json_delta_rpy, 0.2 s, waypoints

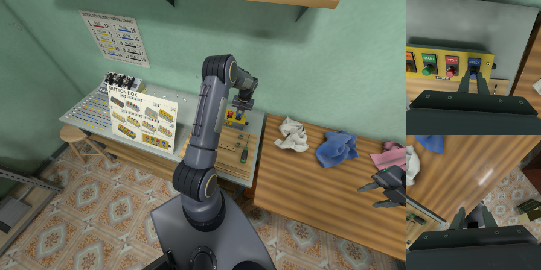R 523 -117 1036, 0 0 -100, -8 -100 0, 39. L 507 477 872, 0 0 -100, 64 -77 0, 16. Base. Head 60 55. Camera 10 63 1533, 29 49 -82, 86 -50 0

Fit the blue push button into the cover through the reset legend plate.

{"right": {"position": {"x": 0.2, "y": -0.1, "z": -0.2}}, "left": {"position": {"x": -0.1, "y": 0.2, "z": -2.1}, "grip": 0.09}, "base": {"forward": -0.1, "left": 0.0, "turn_left": 0.0}}
